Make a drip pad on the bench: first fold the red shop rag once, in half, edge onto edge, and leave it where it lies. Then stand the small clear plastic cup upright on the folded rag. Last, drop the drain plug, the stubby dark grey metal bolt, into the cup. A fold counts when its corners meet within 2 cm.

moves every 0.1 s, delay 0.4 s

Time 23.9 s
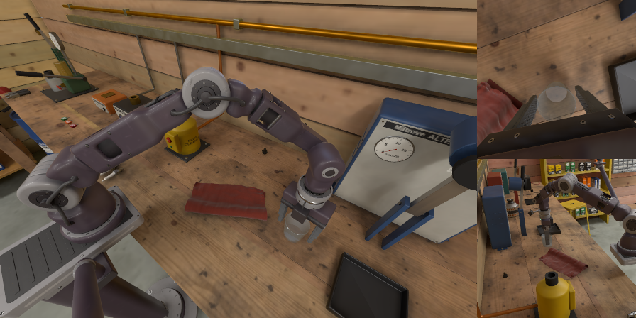C543 R541628304500600499575499433082e487533317

hold
R500500500500500500497
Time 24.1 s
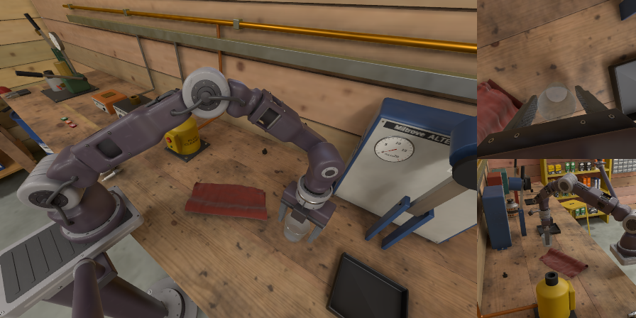C543 R541628304500600499575499433079e487533317

hold
R500500500500500500497
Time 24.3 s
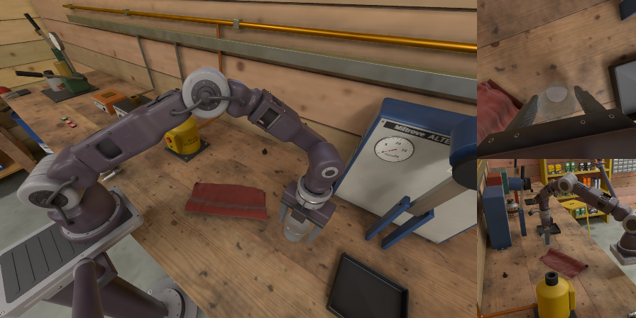C543 R541628304500600500575500433075e487533317

hold
R500500500500500500497
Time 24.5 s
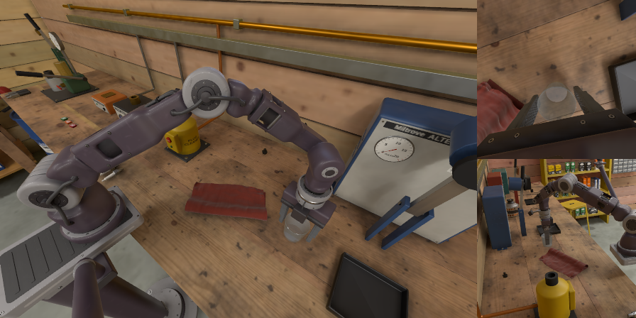C543 R541628304500600500575499433072e487533317

hold
hold
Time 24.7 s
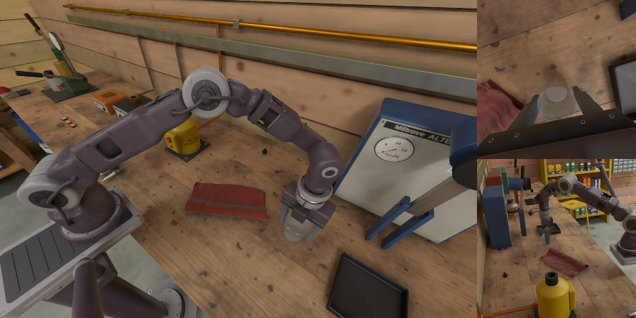C543 R541628304500600500575499433069e487533317

hold
hold
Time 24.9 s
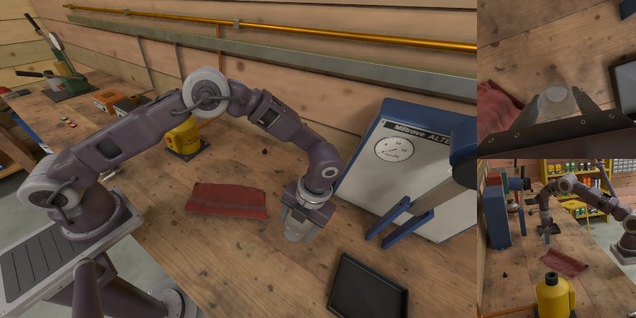C543 R541628304500600500575499433068e487533317

R499494500
R497487501
R491477505
R483470510
R471475518500500500500
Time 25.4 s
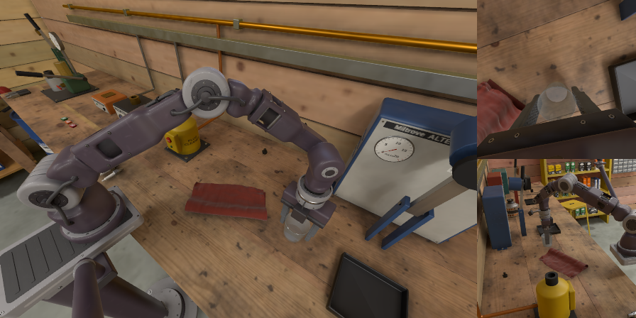C543 R541628304500600499575499433068e487533317

R461485525
R455493528
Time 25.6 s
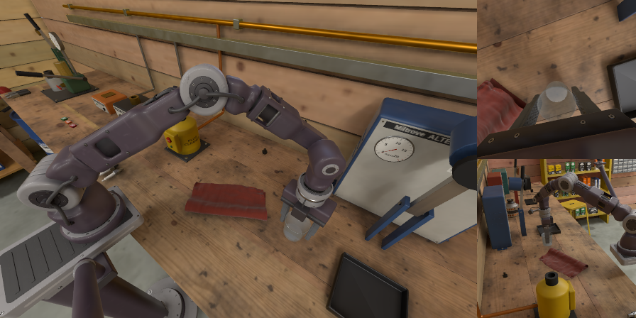C543 R540625304500600500575499433068e486531317

R454497529
R454499529
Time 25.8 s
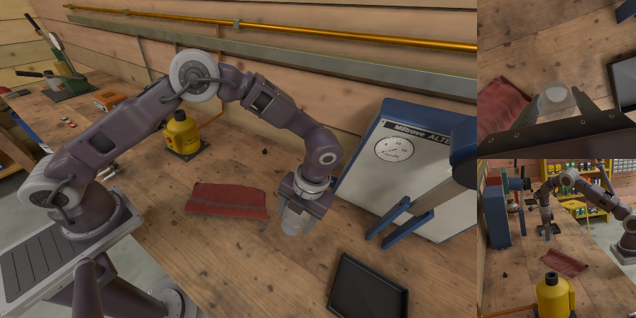C543 R537619306501600500575499433068e482525318

R453499530
R453499530
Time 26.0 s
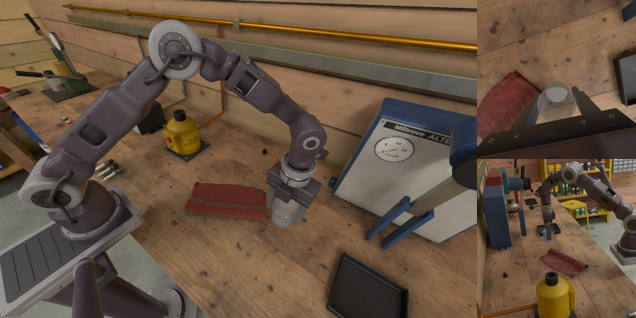C543 R527615313501600500575499434068e472515324

R455502529e470488518
R459511526e478495519
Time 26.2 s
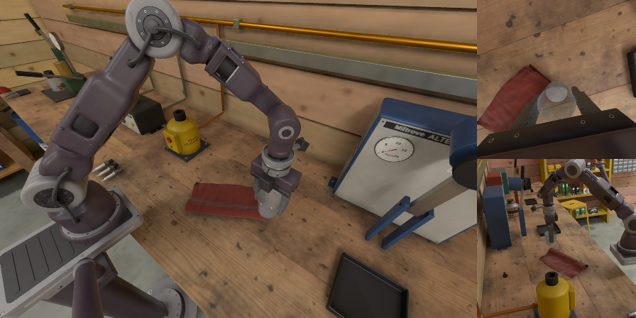C543 R519615317501600500575499433068e469512326

R466521521
R479525513
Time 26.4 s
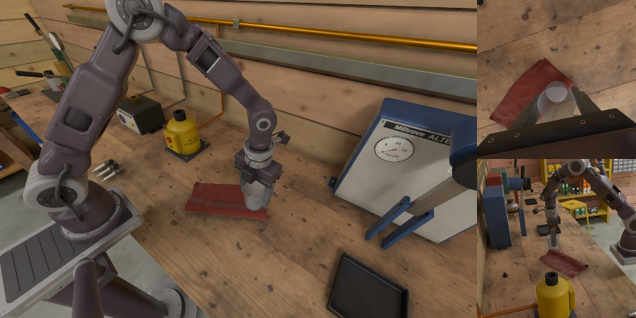C543 R509615324501600500575499434068e462508330

R490523506
R497517502
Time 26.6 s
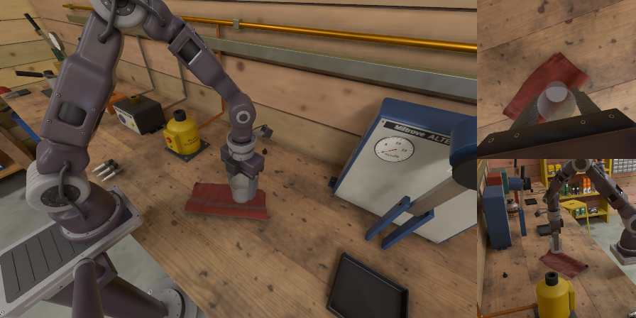C543 R500615330501600499575499434068e455505334

R499511501501500500517
R500506501
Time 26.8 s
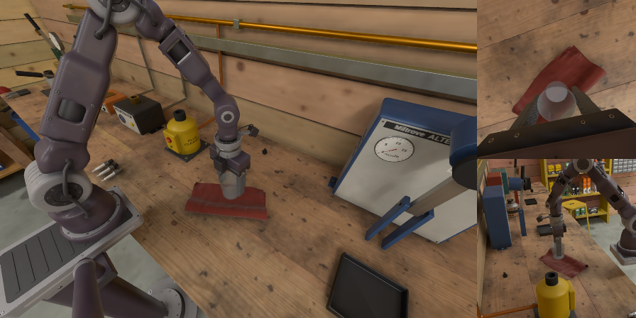C543 R493619334501600499575499433068e452505338

hold
hold
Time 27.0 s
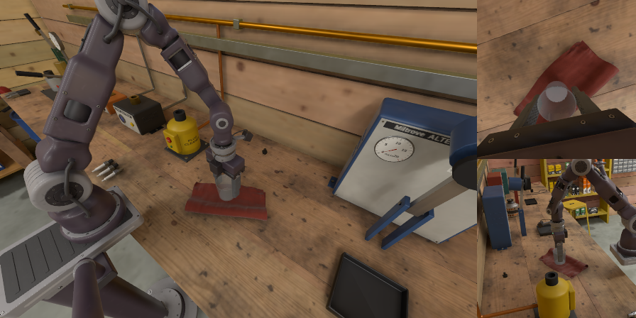C543 R490625336501600499575499434068e454508340

hold
hold
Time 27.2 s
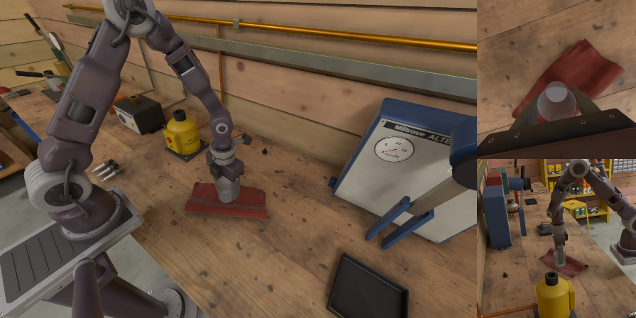C543 R490627336501600500575499434068e456509341

R500493500
R500485500
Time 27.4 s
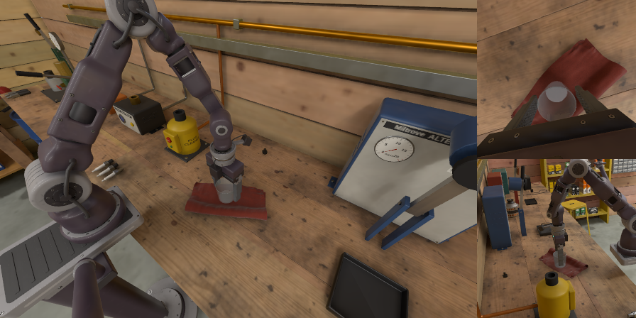C543 R490627336501600500575499434085e456509340

R500471500
R501461502500500500495
R509462513
